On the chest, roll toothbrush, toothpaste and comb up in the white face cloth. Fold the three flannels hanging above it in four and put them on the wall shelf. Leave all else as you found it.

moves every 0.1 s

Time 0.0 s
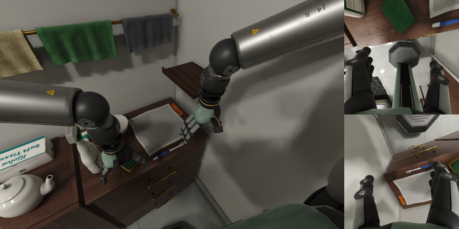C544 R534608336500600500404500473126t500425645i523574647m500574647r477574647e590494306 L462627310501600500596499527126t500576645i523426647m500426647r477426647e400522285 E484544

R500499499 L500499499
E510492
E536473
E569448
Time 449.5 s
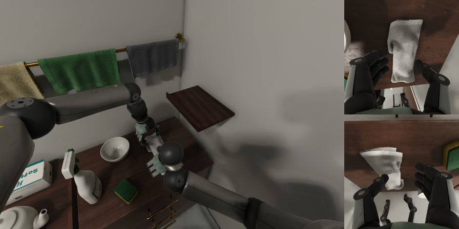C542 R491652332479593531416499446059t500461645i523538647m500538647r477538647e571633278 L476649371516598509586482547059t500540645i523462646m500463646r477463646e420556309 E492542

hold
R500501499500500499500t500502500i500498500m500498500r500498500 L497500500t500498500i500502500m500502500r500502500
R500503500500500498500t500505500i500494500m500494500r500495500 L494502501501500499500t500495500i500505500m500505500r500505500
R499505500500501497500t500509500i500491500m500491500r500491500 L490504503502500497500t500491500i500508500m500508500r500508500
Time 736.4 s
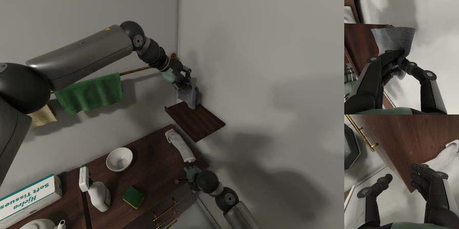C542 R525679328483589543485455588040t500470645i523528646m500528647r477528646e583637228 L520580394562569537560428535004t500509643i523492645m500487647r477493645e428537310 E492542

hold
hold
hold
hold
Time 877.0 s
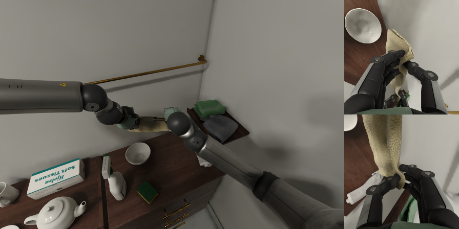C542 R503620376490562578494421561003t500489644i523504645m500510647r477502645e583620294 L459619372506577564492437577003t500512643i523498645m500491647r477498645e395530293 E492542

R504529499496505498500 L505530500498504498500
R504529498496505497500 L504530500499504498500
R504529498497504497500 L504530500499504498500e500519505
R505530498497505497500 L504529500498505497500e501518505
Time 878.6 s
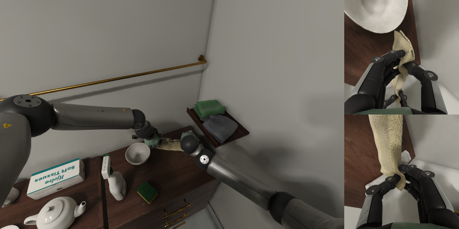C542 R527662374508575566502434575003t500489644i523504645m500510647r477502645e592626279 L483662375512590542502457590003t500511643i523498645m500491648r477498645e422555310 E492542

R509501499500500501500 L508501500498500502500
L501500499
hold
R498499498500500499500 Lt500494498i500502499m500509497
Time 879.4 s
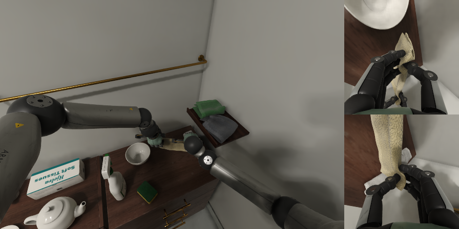C542 R529663374507575565503434575003t500489644i523504645m500510647r477502645e593627277 L485663376510591541503459591003t500511644i523499645m500491648r477499645e426555311 E492542

R499499499 L499499500m500510496
R498499499 L498499500r500502499
hold
hold
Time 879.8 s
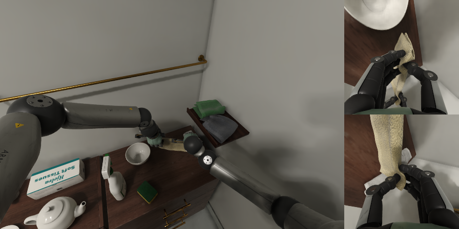C542 R529663374508575565503434575003t500489644i523504645m500510647r477502645e593627277 L485663376510591541503459591002t500511644i523499645m500491648r477499645e426555311 E492542

hold
hold
hold
hold
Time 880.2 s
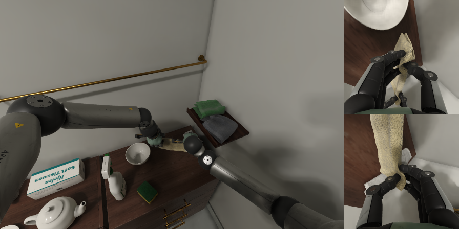C542 R529663374507575565503434575003t500489644i523504645m500510647r477502645e593627277 L485663376510591541503459591002t500511644i523499645m500491648r477499645e426555311 E492542

hold
hold
hold
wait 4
L499500499
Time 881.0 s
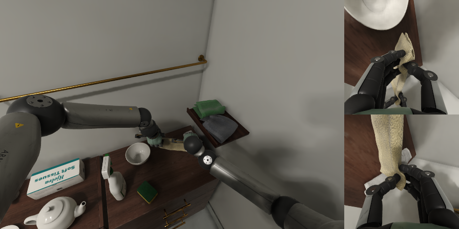C542 R529663374507575565503434575003t500489644i523504645m500510647r477502645e593627277 L485663376510591541503459591002t500511644i523499645m500491648r477499645e426555311 E492542

R499502500 L499503500
R499506501499500500500 L500506501
R500510501 L500510501499500500500
R500514501498500500500 L500514500
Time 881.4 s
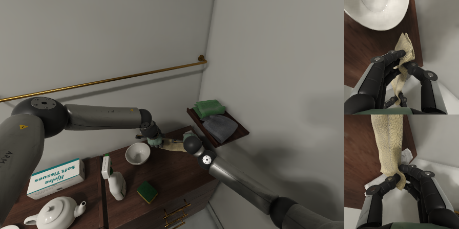C542 R529666375507576565503435576003t500489644i523504645m500510647r477502645e592628277 L485666377510591540503460591002t500511644i523499645m500491648r477499645e427557311 E492542

R500515499497500500500 L499515499498500500500
R499515495496500500500 L499514496497500500500
R500513491496500500500 L500512492497500500500
R500511488496500500500 L500511487497500500500
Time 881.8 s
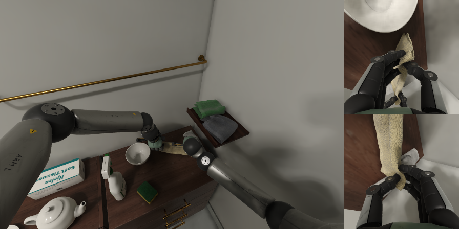C542 R529673373507579560503439580003t500489644i523504645m500510647r477502645e589630274 L485673375510593536503463593002t500511644i523499645m500491648r477499645e429562311 E492542

R501509486497500501500 L500509485497500500500
R500508485497500501500 L500508485497500500500
R500507484496499501500 L500507484497500500500
R501506484496499501500i500499500 L500507483497500500500
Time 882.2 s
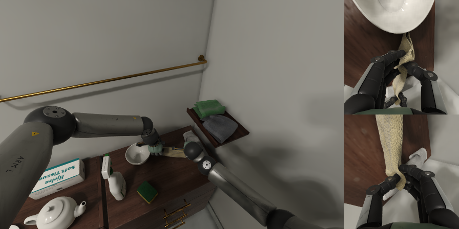C542 R529676368506582557503443582003t500489644i523504645m500510647r477502645e588633269 L485676370510594532503467594002t500511644i523499645m500491648r477499645e428564311 E492542

R501506483497499502500 L500506483497500500500
R500506483498499502500 L500506484
R501507484498499501500 L501507484498500501500
R501508485498499501500 L500508485
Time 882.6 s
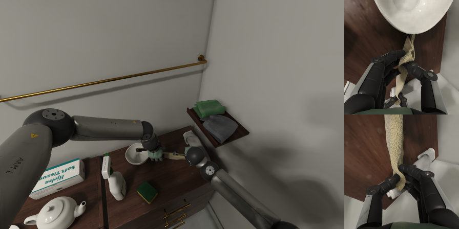C542 R530680361503585553503447585003t500489644i523504645m500510647r477502645e588635262 L485680363510595529503471596002t500511643i523499645m500491648r477499645e427566310 E492542

R501509485498499502500 L501508485498500501500
R501509485498499502500i500499499 L500509485e503504500
R501508486498499502500 L501509486499499500500
R501509485497499502500 L501509485499499501500
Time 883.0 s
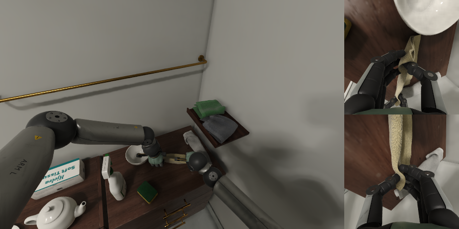C542 R530684354499587550503450587003t500489644i523504645m500510647r477502645e587636255 L486685356508596526503473596002t500511643i523499645m500491648r477499645e428568310 E492542

R501510485497499502500 L501509485499500501500
R502510486498499502500 L501510486499500501500
R501509487498499502500 L501510487499500501500
R502508487497499501500 L502508487
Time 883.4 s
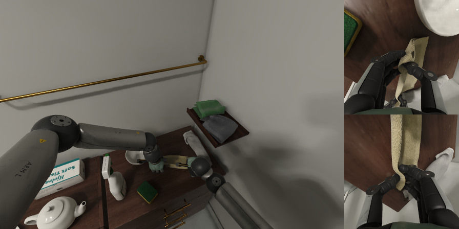C542 R531689349496589546503454589003t500489644i523504645m500510647r477502645e585638247 L487689350506597525503475597002t500511643i523499645m500491648r477499645e429571310 E492542

R502507490 L502507489
R500505492499500501500 L501505492499500500500
R500503495499500501500 L500502496
R500500498 L500500498
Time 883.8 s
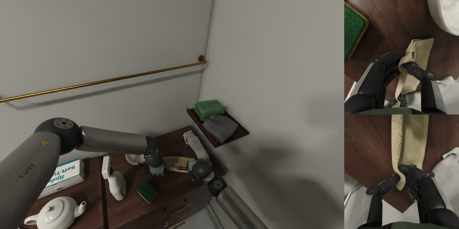C542 R531692345494590544504456590003t500489644i523504645m500509647r477502645e584638244 L487692347506597524503476597002t500511643i523499645m500491648r477499645e429573310 E492542

hold
hold
R500500498 L500500498501500500500
R500501495501500500500 L500501496502500500500
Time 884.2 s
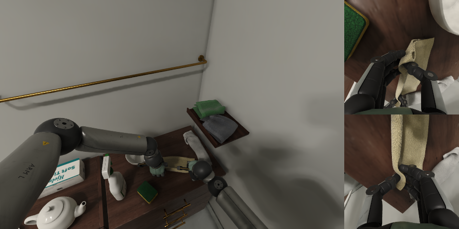C542 R532692345494590544504456590003t500489644i523504645m500509647r477502645e584638243 L487692347506597525503475597002t500511643i523499645m500491648r477499645e429573310 E492542

R501502493 L501503493503500500500
R502503492502500500500 L502504491504500500500
R502503491 L502504490504500500500
R503503490502500500500 L502505490504500500500
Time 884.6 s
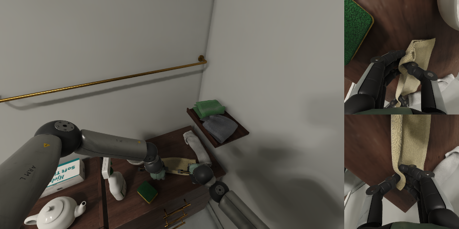C542 R532694342494589546504454589003t500489644i523504645m500509647r477502645e588637242 L488694344506595530503470595002t500511643i523499645m500491648r477499645e428574309 E492542

R502503491502500500500 L502505490504500500500
R502503492502500500500 L502505491504500500500
R501502493e510497502 L502504493504500499500e495511496
R501502494501500499500e508498503 L501502495e493512495
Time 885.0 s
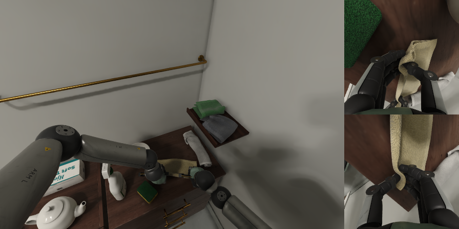C542 R533695339494588548504452588003t500489644i523504645m500510647r477502645e593635241 L489696341506593535503465594002t500511643i523499645m500491648r477499645e427578308 E492542

Re502499501 L500500497501500500500
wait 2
L499500499
Lt500494498
Rt500503499i500504501m500498499r500504501 Lt500498499i500496501m500504498r500496501
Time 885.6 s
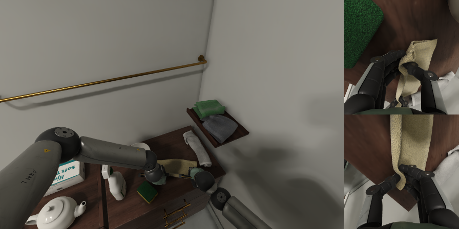C542 R534695339495587549503452587003t500489644i523504645m500510647r477502645e594635241 L489697340506593536503464593002t500511644i523499645m500491648r477499645e427579308 E492542

Rt500494501i500512502m500506500r500513502 Lt500506501i500486502m500494499r500486502
Rt500488501i500517502m500512500r500518502 Lt500512501i500483501m500488498r500483501
Rt500487501i500514501m500512499r500516501 Lt500512502i500483501m500487499r500483501
Rt500491500m500508499 Lm500491499
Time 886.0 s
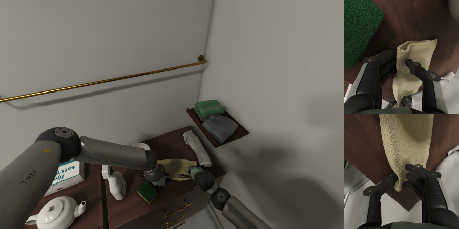C542 R534695339495587548503452587017t500482645i523516647m500517647r477515647e594635241 L489697340506593536503464593016t500518644i523486646m500484647r477486646e427579308 E492542

Rt500496500m500503500 Lt500504500m500496500
Lr500498500
hold
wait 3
R499498498e498507498 L500496498
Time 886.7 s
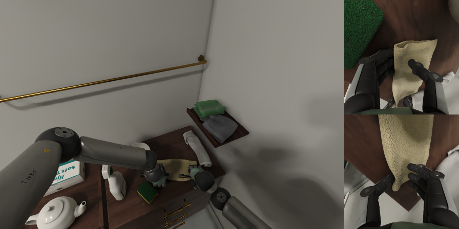C542 R534695339495587548503452587028t500476645i523522647m500522647r477522647e594635241 L489697340506593536503464593028t500524645i523478647m500478646r477478647e427579308 E492542

R499496497e498507497 L500493497499500500500
R500494496499500500500e499503497 L499489497
R500493495 L499486497498500500500
R499493494499499500500 L500486495497501501500
